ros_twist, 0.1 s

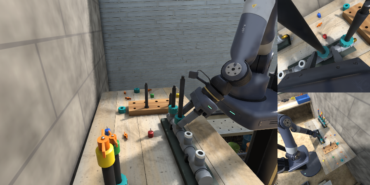R 447 185 96, 65 -15 -74, -23 -97 0, 49. Base. Camera 628 636 401, -7 -92 -39, -99 10 -4

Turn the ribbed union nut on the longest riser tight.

twist: {linear: {x: 0.000, y: 0.001, z: 0.000}, angular: {x: -0.01, y: 0.00, z: -0.16}}
gripper: {position: 0.028}
cmd_vel: {linear: {x: 0.000, y: 0.000}, angular: {z: 0.00}}
